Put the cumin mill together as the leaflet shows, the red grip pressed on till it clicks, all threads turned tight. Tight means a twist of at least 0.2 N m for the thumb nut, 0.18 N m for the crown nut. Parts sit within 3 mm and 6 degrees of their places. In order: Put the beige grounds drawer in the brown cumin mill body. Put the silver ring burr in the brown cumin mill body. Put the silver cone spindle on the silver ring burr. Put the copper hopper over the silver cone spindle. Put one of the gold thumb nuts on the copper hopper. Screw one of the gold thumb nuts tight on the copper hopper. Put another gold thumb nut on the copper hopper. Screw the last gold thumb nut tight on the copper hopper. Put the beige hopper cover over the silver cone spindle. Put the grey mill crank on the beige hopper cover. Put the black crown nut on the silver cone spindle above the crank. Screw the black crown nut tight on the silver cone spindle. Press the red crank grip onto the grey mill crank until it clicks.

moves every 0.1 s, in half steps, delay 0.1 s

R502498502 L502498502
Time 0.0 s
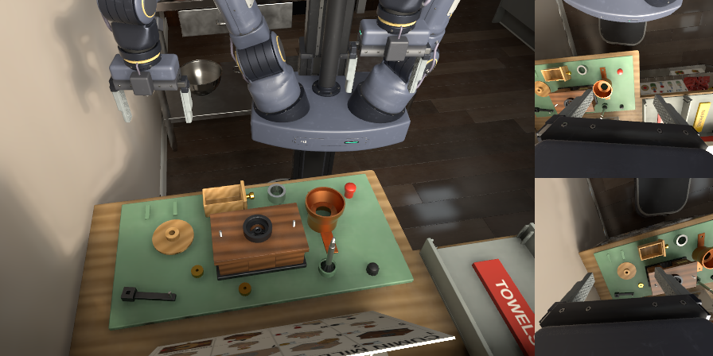C548 R446625401500600500600500500110e466562477 L554614410500600500600500500110e601558473

B500496502
B501485508
L498500502 B502471516
R492502502 B504458522
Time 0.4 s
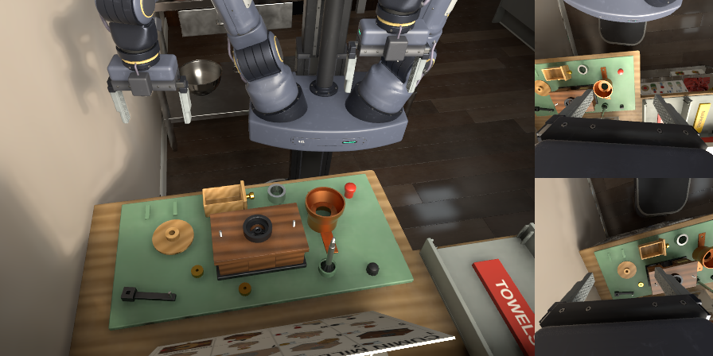C548 R445625399500600500600500501110e463562476 L553613410500600500600500501110e599558473

B505449527
B505443530
B505441531
B505445529
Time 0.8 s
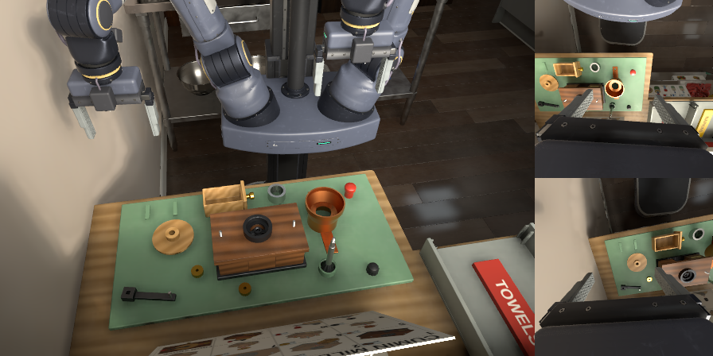C548 R430625389500600500600500510110e444562468 L537614408500600500600500510110e580558475

B505450527
B504461521
B503472515
B501487507
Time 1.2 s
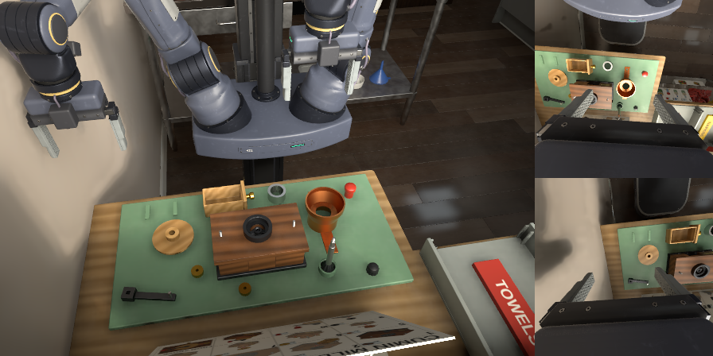C548 R418626378500600500599500517110e426562457 L523614406500600500599500517110e560558476

hold
hold
hold
hold
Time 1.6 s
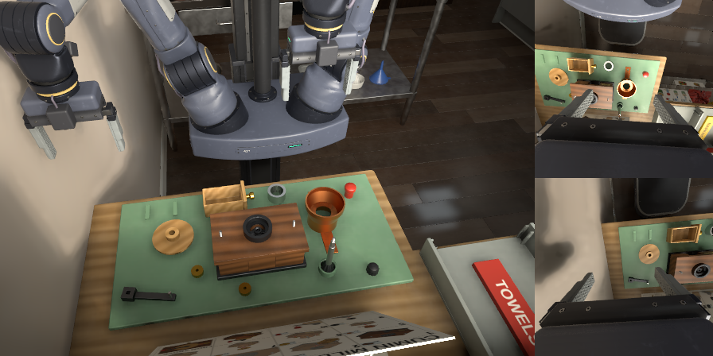C548 R419625378500600500598500518110e423562456 L523613406500600500598500518110e558558476

hold
hold
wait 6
L503498505
hold
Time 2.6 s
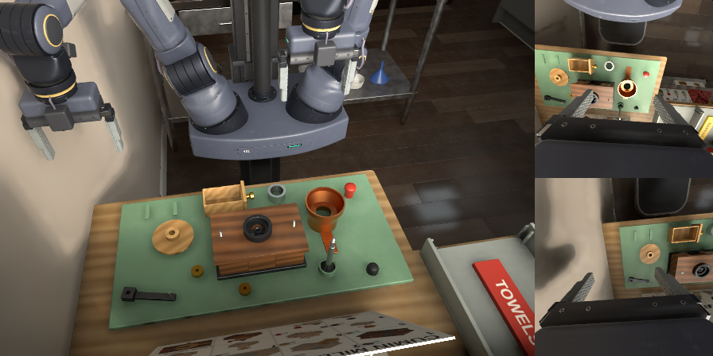C548 R418625378500600500598500518110e423562456 L522614406500600500598500518110e557558476

hold
hold
L492512500500512500460
L481526498500528500460
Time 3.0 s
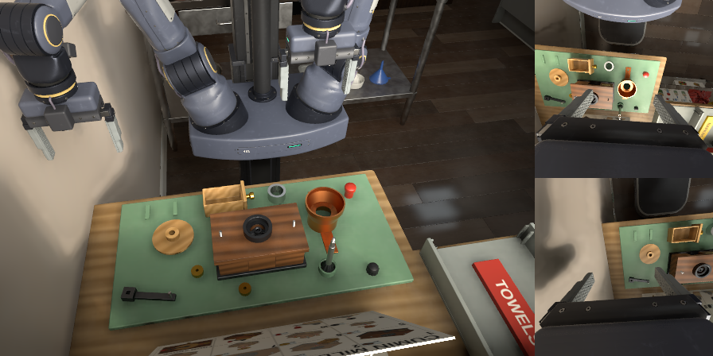C548 R418625378500600500598500518110e423562456 L523614406500600500599500517110e558558476

L469542499500542500460
L460552496500554500460
L458558495500560500460
L456562495498564500461
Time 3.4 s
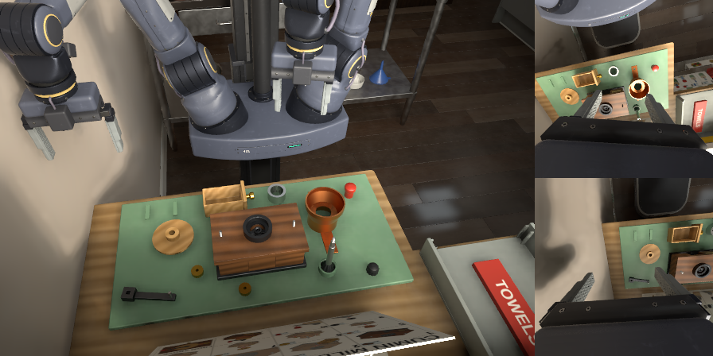C548 R418625378500600500598500518110e423562456 L515624405501600501598500482072e555558473

L458562495498562502500
L458562495500560502500
L458566495500560500500
L458568495498560500500
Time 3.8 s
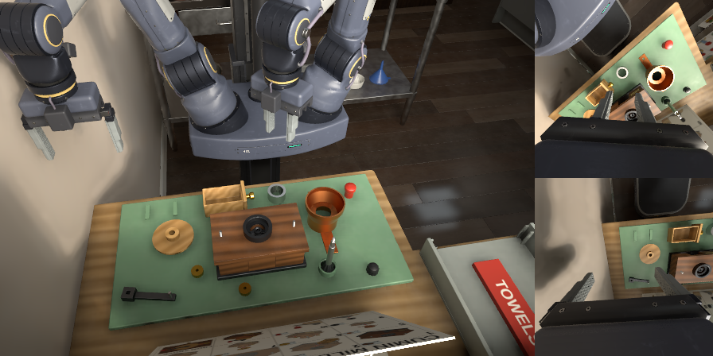C548 R418625378500600500598500518110e423562456 L505638403500600501579500439040e551560466

L462566494498558500500
L462568496500556500500
L464572496500552500500
L467576497500548502500
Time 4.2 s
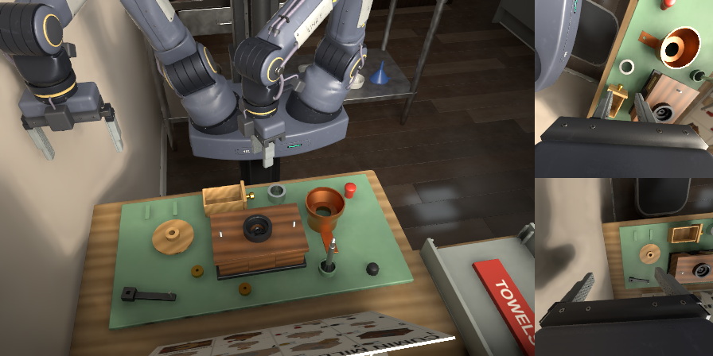C548 R418625378500600500598500518110e423562456 L496654401501600500546500411040e545564456

L473578498500540502500
L481572498498528500500
L490556500498518500500
L497538503
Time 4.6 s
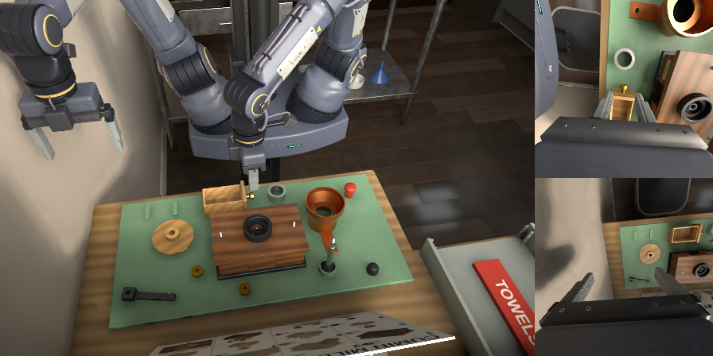C548 R418625377500600500598500518110e423562456 L491670400501600500520500402040e539569447

L500518502
L502504502
hold
hold
hold
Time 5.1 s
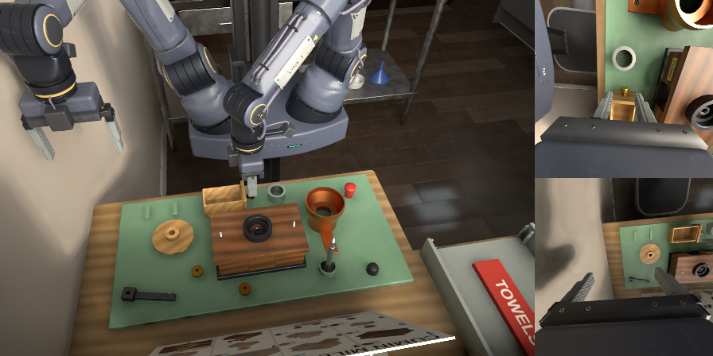C548 R418625378500600500598500518110e423562456 L490674400500600500518500402040e537571444

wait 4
L502512502500502500500
L504526499
L504538499
L502542502
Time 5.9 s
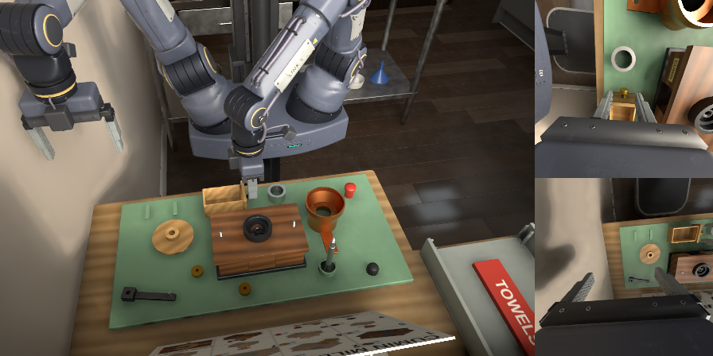C548 R418625378500600500598500518110e423562456 L491677400500600500517500402040e537572443

L501538504
L501528504e486508493
hold
L500502502
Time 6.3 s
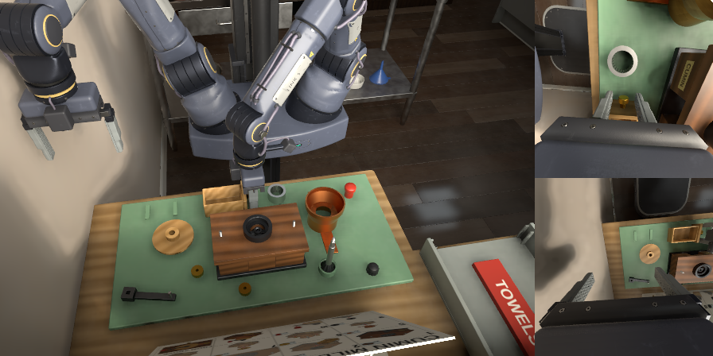C548 R418625377500600500598500518110e423562456 L491685400500600500518500402040e534575440

hold
L502498502500500500460
hold
hold
hold
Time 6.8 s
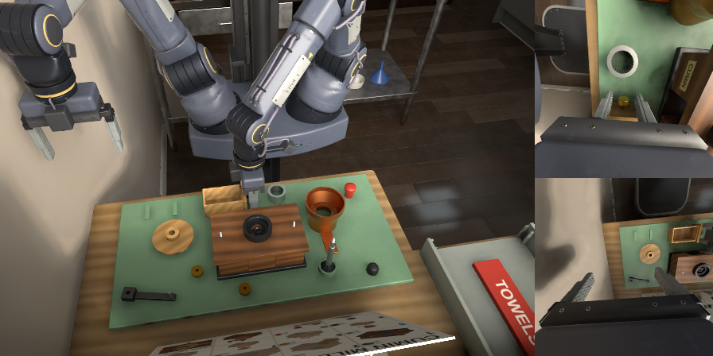C548 R418625378500600500598500518110e423562456 L491686400500600500517500402033e534575440

hold
hold
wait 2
L501476504
L499452506
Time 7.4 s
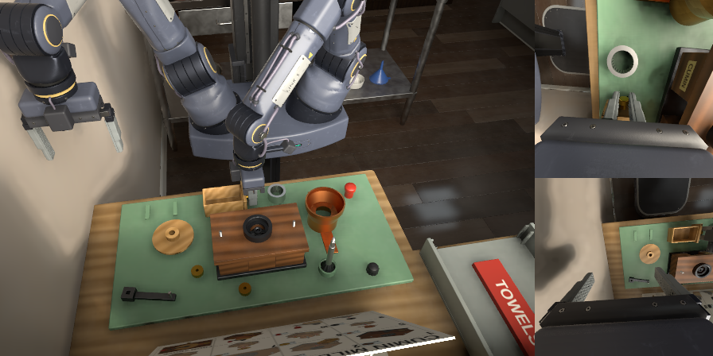C548 R418625378500600500598500518110e423562456 L491686400500600500517500402016e534575440

L491430514
L483418524500498500500
L482430529500478500500
L485454524500454500500
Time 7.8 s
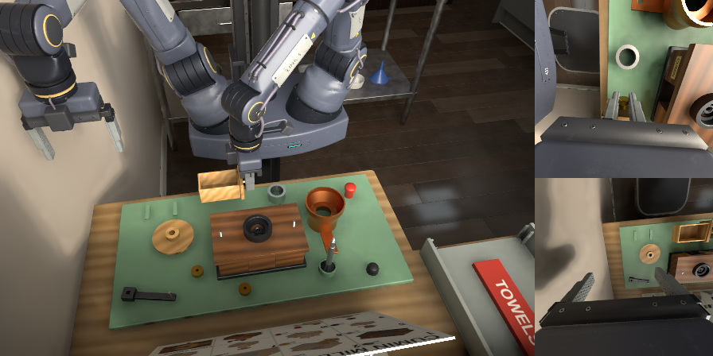C548 R418625378500600500598500518110e423562456 L489672403500600500518500402016e537569447

L490470519500430500500
L493480516500410500500
L493484514500402502500
L492486512498398502500
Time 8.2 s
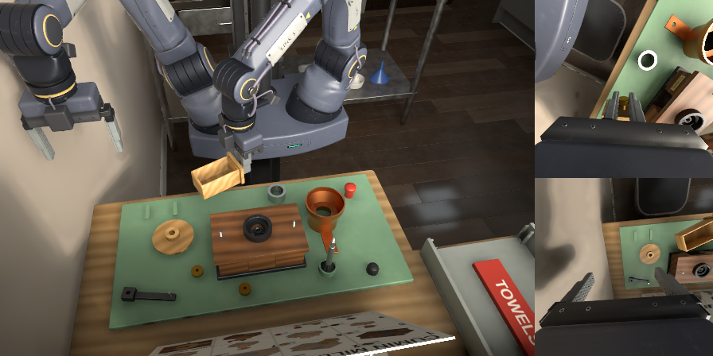C548 R418625377500600500598500518110e423562456 L486664407501600500563500422016e534566454

L494488511498398500500
L495492513500400500500
L493494514500404500500e466498530
L493500514500414500500
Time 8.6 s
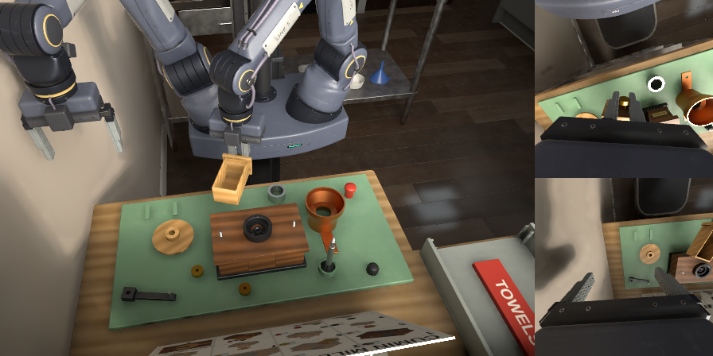C548 R418625378500600500598500518110e423562456 L484662409500600500599500489016e529564460

L493518514500436500500
L496542511500464500500
L499566506500484500500
L501580504
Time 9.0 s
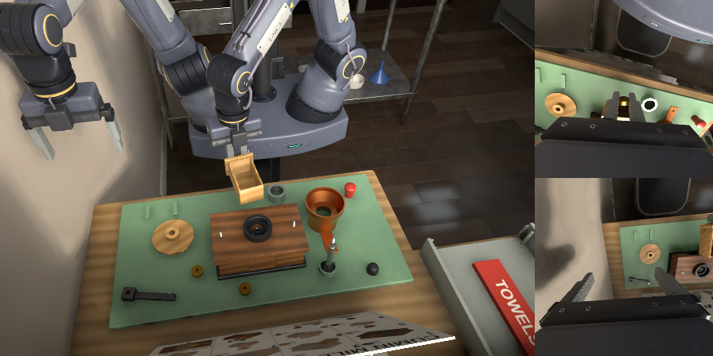C548 R418625378500600500598500518110e423562456 L482666411500600500593500536016e522565463

L500566502
L502544502
L503518503
L501504504
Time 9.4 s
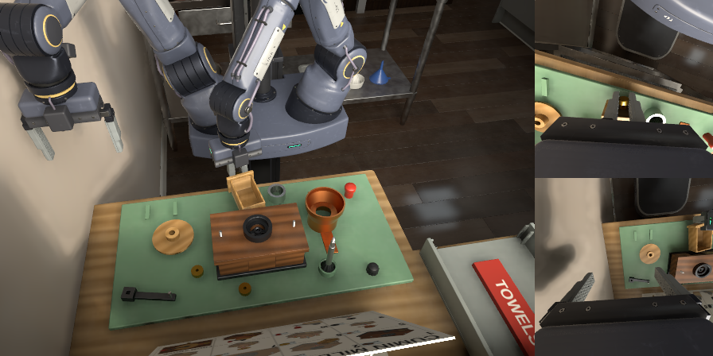C548 R418625377500600500598500518110e423562456 L482681411500600501592500538016e516569458

L500498502
hold
L502498500
L503498487
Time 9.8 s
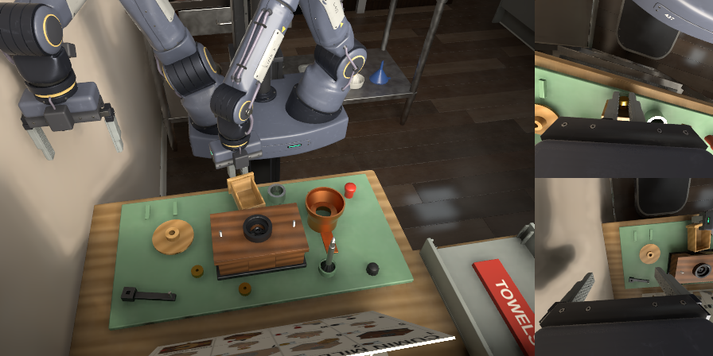C548 R418625378500600500598500518110e423562456 L482682412500600500593500538016e516570458

L507498476
L507498476
L502498483
L494500491
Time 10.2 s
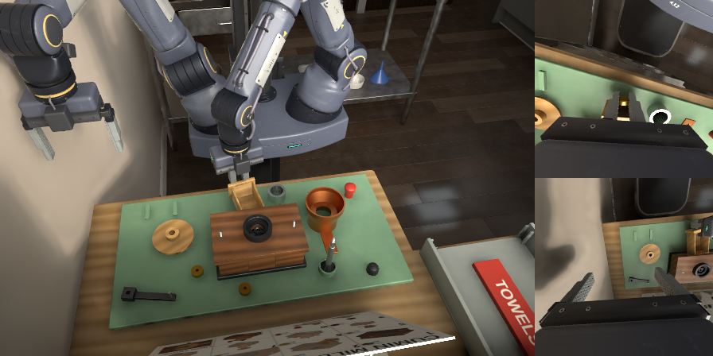C548 R418625377500600500598500518110e423562456 L483682407500600501593500538016e516571455

L489498496498502500500
L506498501498516500500
L525498501498530500500
L532500495500528500500
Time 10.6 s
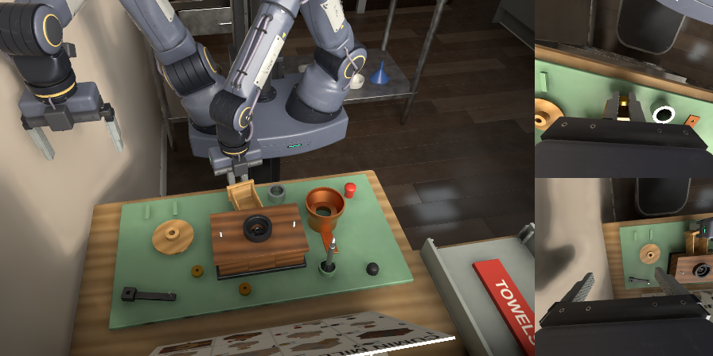C548 R418625378500600500598500518110e423562456 L483682406500600500595500531016e516571454

L525500491500518500500
L513500495
L506498501
hold
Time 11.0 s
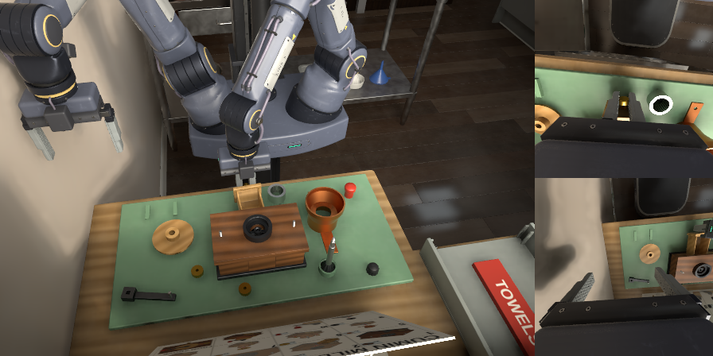C548 R418625377500600500598500518110e423562456 L487682404500600500598500519016e521571452

L502498502
L503498497
L510500481500500500500
L517500464500502500500
L516500453
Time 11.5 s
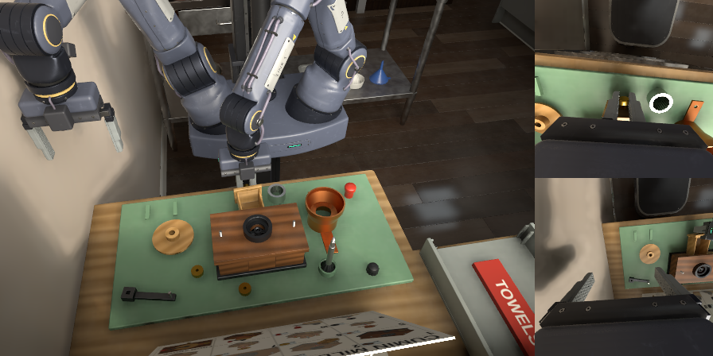C548 R418625378500600500598500518110e423562456 L488682402500600500598500519016e521571451

L512500452
L510500453
L509498457
L508500463
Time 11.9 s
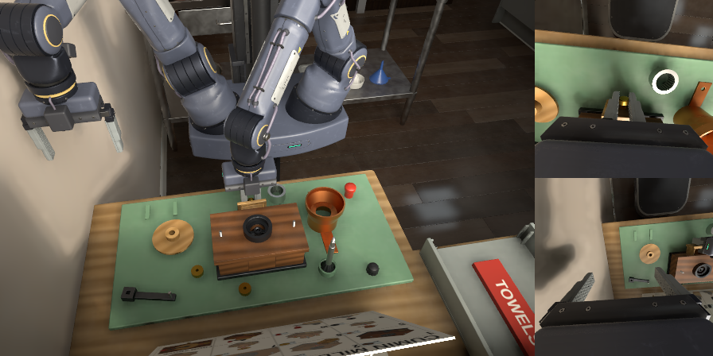C548 R418625377500600500598500518110e423562456 L491682392500600500598500518016e522575445

L506500472
L503498485
hold
hold
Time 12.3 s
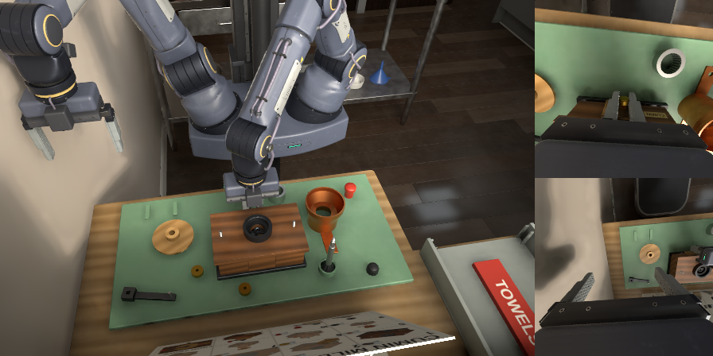C548 R418625378500600500598500518110e423562456 L492683386500600500598500518016e522578441

hold
L502498498498500500518
hold
hold
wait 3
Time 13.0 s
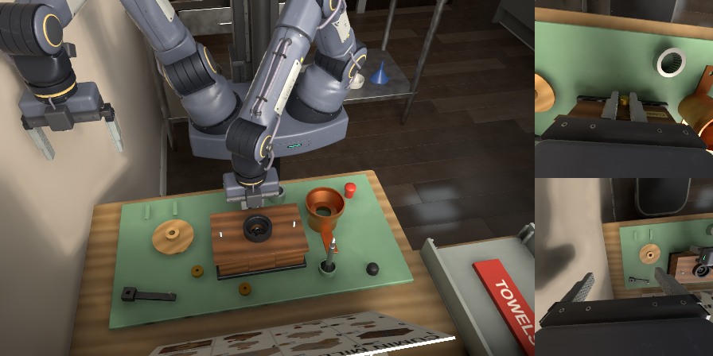C548 R418625378500600500598500518110e423562456 L492682385500600500598500518027e522578441

hold
hold
hold
hold
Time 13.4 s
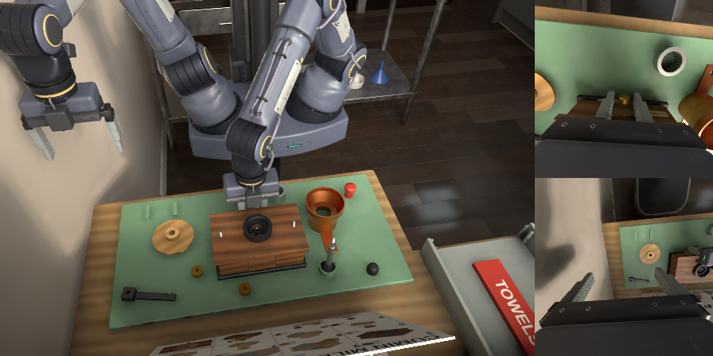C548 R418625378500600500598500518110e423562456 L492682385500600500598500518034e522578441

L503482505500500500528
L506464509
L515454521
L527454537
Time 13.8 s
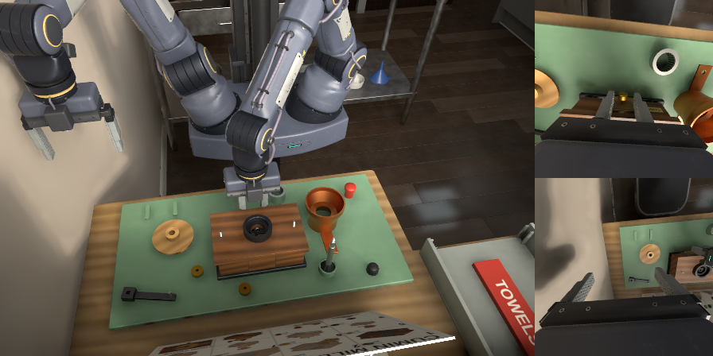C548 R418625377500600500598500518110e423562456 L493678386500600500598500518041e523576443

L539472557
L547496567
L545516564
L539528555
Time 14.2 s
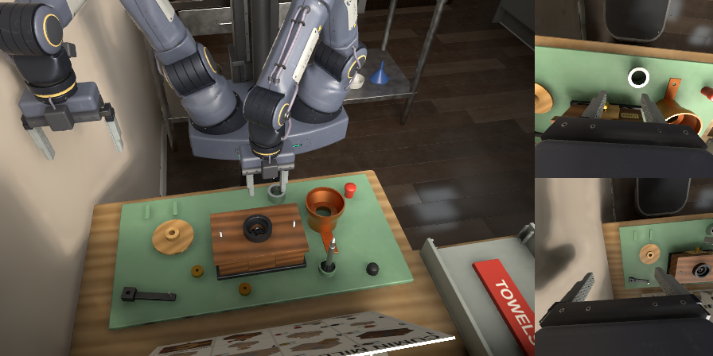C548 R418625378500600500598500518110e423562456 L501674398500600500598500518062e530568452

L526530535
L514524517
L506514509
hold
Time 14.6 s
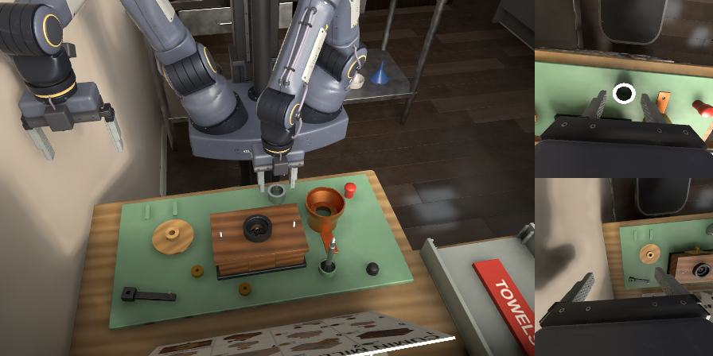C548 R418625377500600500598500518110e423562456 L506680405500600500598500518062e533566454

hold
hold
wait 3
L502510500
L502522500
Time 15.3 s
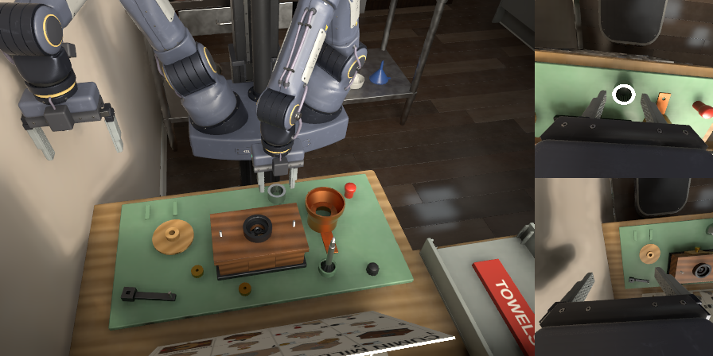C548 R418625378500600500598500518110e423562456 L505680405500600500598500518062e533566454

L502526500
L500520502
L503512503
hold
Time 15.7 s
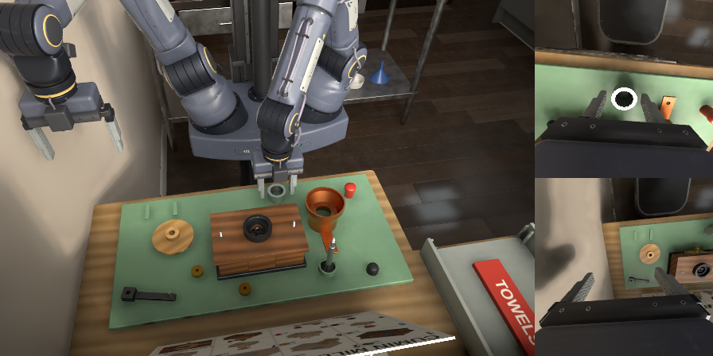C548 R418625377500600500598500518110e423562456 L505685404500600500598500518062e531568451

L502498502
L500498502500500500460
L500498502500500500460
L500498502500500500460
hold
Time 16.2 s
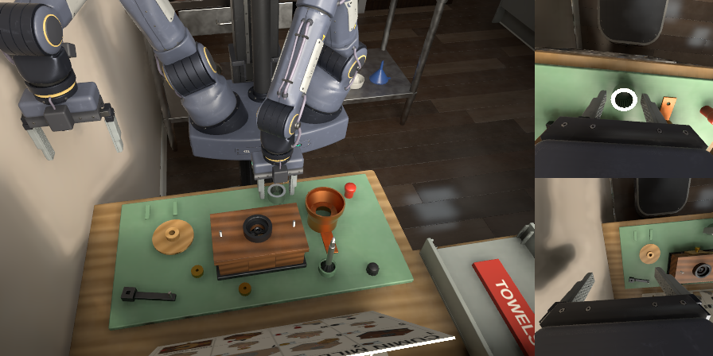C548 R418625378500600500598500518110e423562456 L505685404500600500598500518055e531568451

L502498502500500500460
L502498502500500500490
L502498502500500500490
L500498502500500500490
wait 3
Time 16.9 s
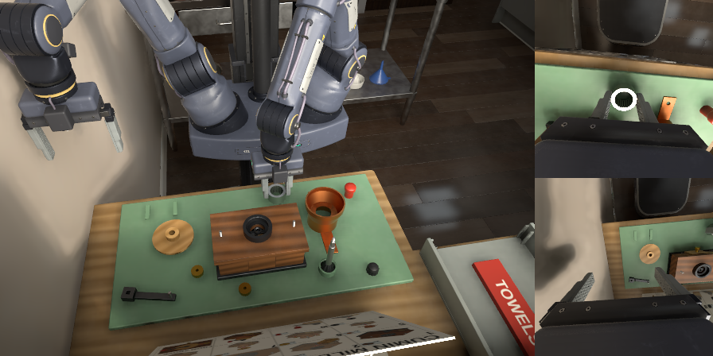C548 R418625378500600500598500518110e423562456 L505685404501600500598499518043e531568451

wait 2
L502476500
L501452496
L496428480
L490414461
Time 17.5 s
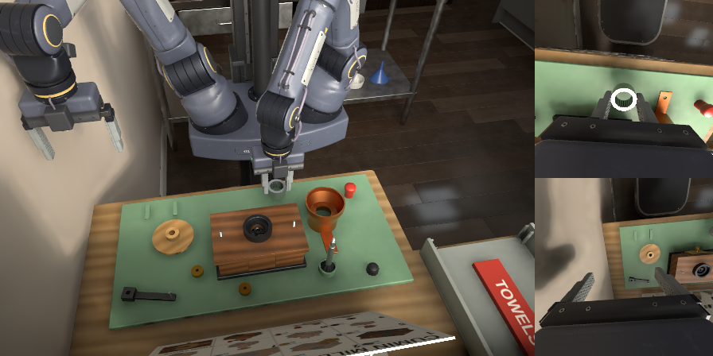C548 R418625378500600500598500518110e423562456 L505678403501600500598499518043e532567453

L483416442
L480428427
L477442415
L476456409e469534452
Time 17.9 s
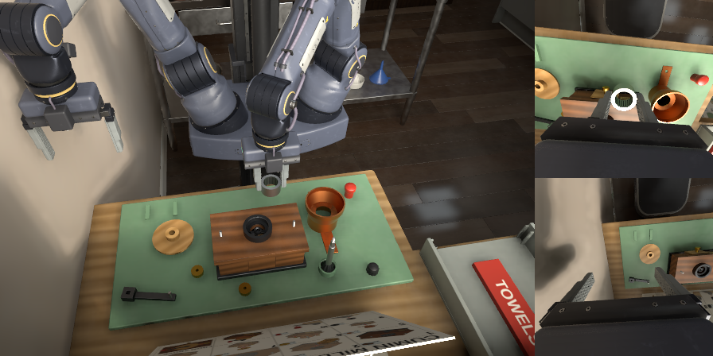C548 R418625378500600500598500518110e423562456 L501661389501600501598499518043e533567452

L476470409e465544444
L477484415
L482500438
L490508463
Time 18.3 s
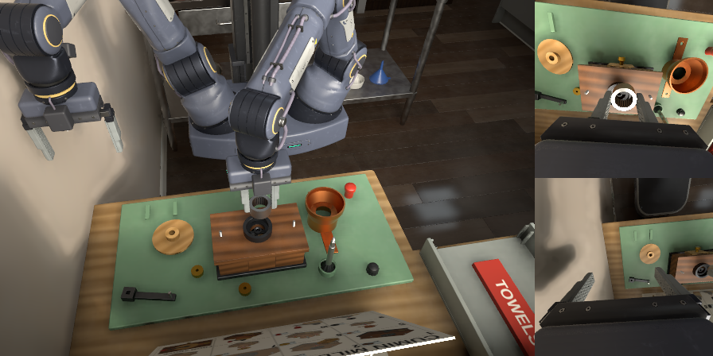C548 R418625377500600500598500518110e423562456 L496657370501600501598499518043e527576440

L497506484
hold
hold
hold
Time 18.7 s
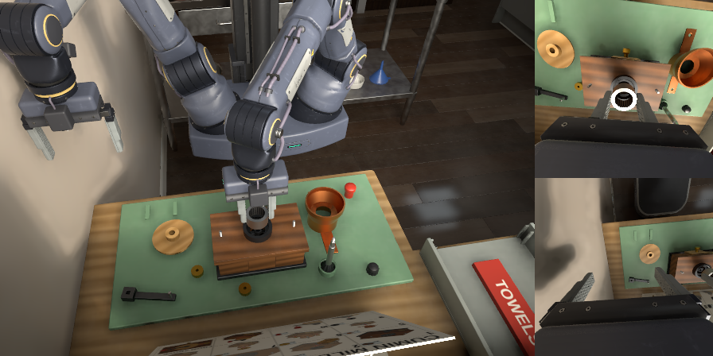C548 R418625378500600500598500518110e423562456 L495658366501600500598499518043e525580436

L502498502
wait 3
L502510502
L502522502
L503524503
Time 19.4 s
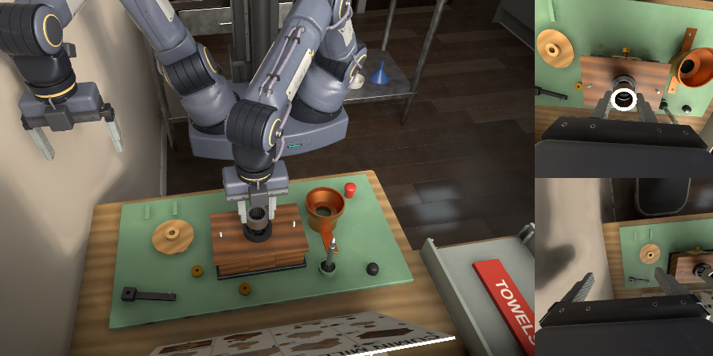C548 R418625378500600500598500518110e423562456 L495659366501600500598499518043e525580436

L501520504
L500518502
L502514502
L502508502
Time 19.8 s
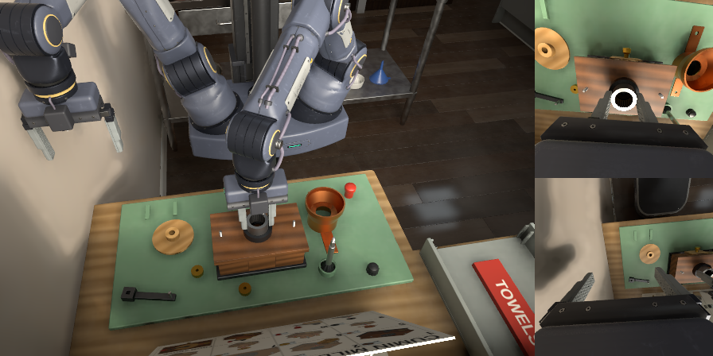C548 R418625378500600500598500518110e423562456 L495664366501600500598499518043e525582435

hold
hold
L501500504498500500515
hold
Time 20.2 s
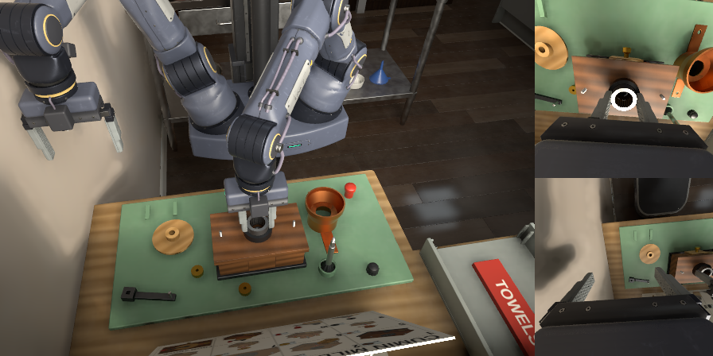C548 R418625378500600500598500518110e423562456 L495665366501600500598499518043e525582435

hold
hold
hold
L502498502
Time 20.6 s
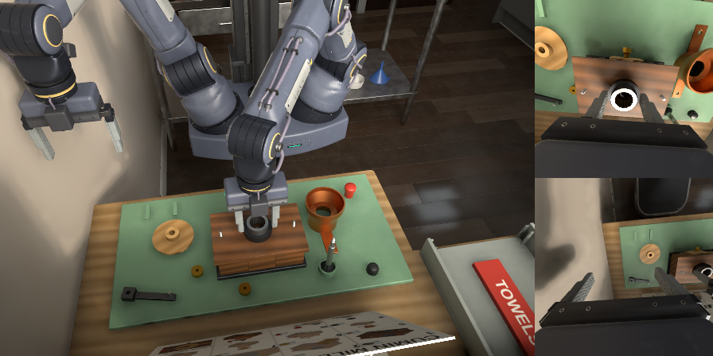C548 R418625377500600500598500518110e423562456 L495666366501600500598500518058e525582435

hold
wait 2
L502478502500500502472
L506458501
L525446494500500500500
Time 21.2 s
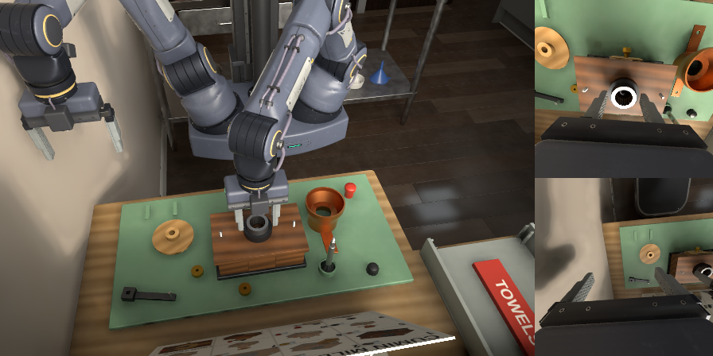C548 R418625377500600500598500518110e423562456 L496663366500600500598500518058e525581435

L548444487
L571450478
L586462473
L594476469
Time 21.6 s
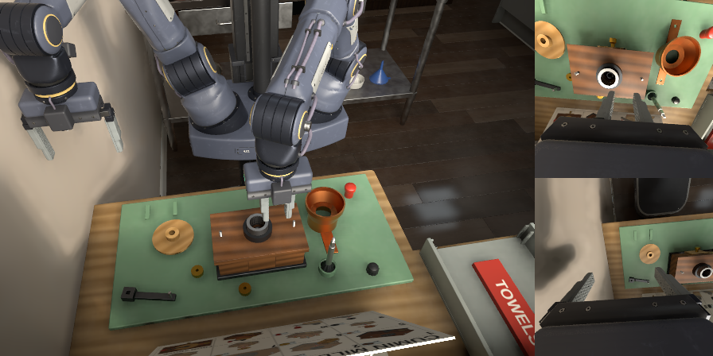C548 R418625378500600500598500518110e423562456 L507652362500600500598500518030e531579436

L596488471
L589504474
L577516477
L550524485
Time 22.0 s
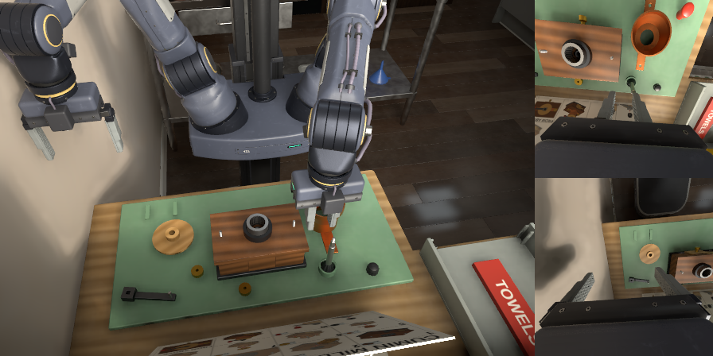C548 R418625377500600500598500518110e423562456 L527651356500600500598500518030e540579433

L523526495
L508516500
L502504502
hold
